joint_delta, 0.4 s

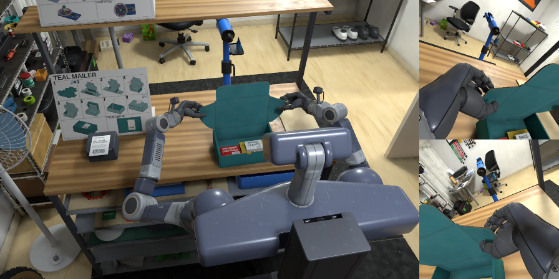R joints 47 56 -45 95 63 -60 63, 617 -166 1054, 30 86 -42, 94 -33 0, 26, tips 15 26 124, 21 67 125, 4 67 125, -13 68 122, -28 70 109. L joints 51 69 -57 79 96 -53 40, 630 166 1054, 9 -90 -42, -100 -10 0, 26, tips 15 -27 124, 21 -68 126, 4 -68 125, -13 -68 121, -27 -70 109. Torso joints 482. Base. Camera -402 283 1926, 70 -10 -71, -16 -99 -2

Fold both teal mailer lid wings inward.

R488493493507470508523500t500500500i500499501m500500501r500500500l500500500 L492494493509485512513499t500500500i500500500m500500500r501500500l500500500 B500500500
